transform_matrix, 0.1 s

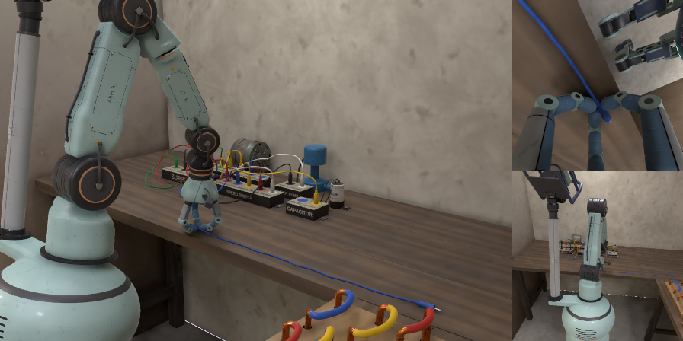R 258 -32 2, -1 10 -99, -52 85 9, 7, tips 0 -11 130, 12 8 131, -10 1 130. Base. Camera -723 -1104 560, 72 64 -26, 66 -75 -1
matrix: -0.852 -0.523 -0.009 0.258 -0.521 0.848 0.101 -0.032 -0.046 0.091 -0.995 0.002; gripper: 0.007; thumb: 0.000 -0.011 0.130; index: 0.012 0.008 0.131; middle: -0.010 0.001 0.130
base: 0.000 0.000 0.000

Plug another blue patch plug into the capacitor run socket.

matrix: -0.853 -0.523 -0.009 0.258 -0.521 0.848 0.102 -0.032 -0.046 0.092 -0.995 0.012; gripper: 0.000; thumb: 0.000 -0.006 0.127; index: 0.000 0.000 0.123; middle: 0.001 0.000 0.124
